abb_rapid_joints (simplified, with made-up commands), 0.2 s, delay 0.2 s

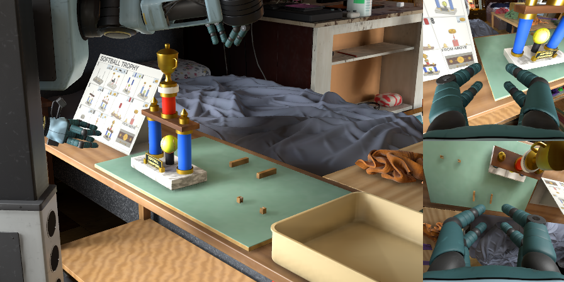R joints 68 105 -50 112 106 -102 -43, 333 -466 388, 4 7 -100, 58 81 8, 26, tips 18 -21 131, 19 21 132, -19 20 131, -19 -21 131. L joints 65 28 -126 100 -71 -31 -134, 392 -76 95, 39 -86 -31, -91 -41 0, 39, tips 19 28 131, 19 -28 131, -19 -28 131, -19 28 131. Torso joints 780. Base. Camera -1317 -537 654, 95 6 -31, 7 -100 0
T_ROB_R: MoveAbsJ [68.5,105.0,-50.3,112.2,105.9,-102.1,-42.7], v10, fine, tool0;
T_ROB_R: g_MoveTo 25.8;
T_ROB_R: Set_thumb [18.3,-20.8,131.4];
T_ROB_R: Set_index [18.6,21.2,131.5];
T_ROB_R: Set_middle [-18.6,20.5,131.0];
T_ROB_R: Set_ring [-18.6,-21.0,131.3];
T_ROB_L: MoveAbsJ [65.1,28.0,-125.9,99.6,-70.7,-31.0,-134.1], v10, fine, tool0;
T_ROB_L: g_MoveTo 39.2;
T_ROB_L: Set_thumb [18.6,27.7,131.1];
T_ROB_L: Set_index [18.6,-27.7,131.1];
T_ROB_L: Set_middle [-18.6,-28.2,131.1];
T_ROB_L: Set_ring [-18.6,27.6,131.5];
Set_torso [780.0];
Set_base [0.0,0.0,0.0];

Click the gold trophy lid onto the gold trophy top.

T_ROB_R: MoveAbsJ [65.4,103.7,-51.3,90.6,99.5,-102.7,-63.7], v500, fine, tool0;
T_ROB_R: g_MoveTo 25.5;
T_ROB_R: Set_thumb [18.3,-21.6,130.9];
T_ROB_R: Set_index [18.6,21.6,131.6];
T_ROB_R: Set_middle [-18.6,20.2,130.7];
T_ROB_R: Set_ring [-18.6,-20.9,131.4];
T_ROB_L: MoveAbsJ [65.1,28.0,-125.9,99.6,-70.8,-31.0,-134.1], v10, fine, tool0;
T_ROB_L: g_MoveTo 39.9;
T_ROB_L: Set_thumb [18.6,27.8,131.0];
T_ROB_L: Set_index [18.6,-28.5,130.9];
T_ROB_L: Set_middle [-18.6,-28.3,131.0];
T_ROB_L: Set_ring [-18.6,27.7,131.4];
Set_base [-0.2,-0.1,0.0];
